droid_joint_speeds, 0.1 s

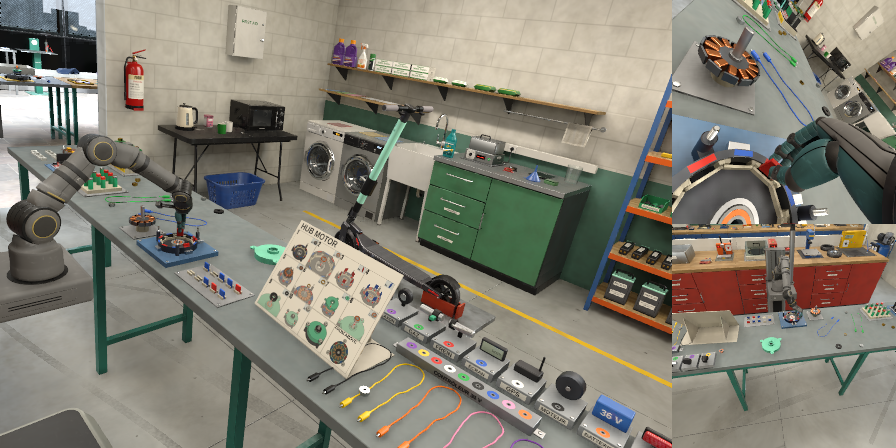R joints -13 38 -13 89 57 44 -88, 564 119 61, -2 1 -100, 60 80 -1, 0, tips 12 32 104, 20 44 105, 5 45 104. Torso joints 554. Base. Camera -276 -1400 773, 70 62 -34, 69 -70 15

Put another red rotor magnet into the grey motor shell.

[0.01, 0.03, 0.02, -0.01, 0.01, -0.02, -0.02, 1.00, 0.000, 0.000, 0.000, 0.000, 0.000, 0.000, 0.000, 0.000, 0.000, 0.000, 0.000, 0.000, 0.00]
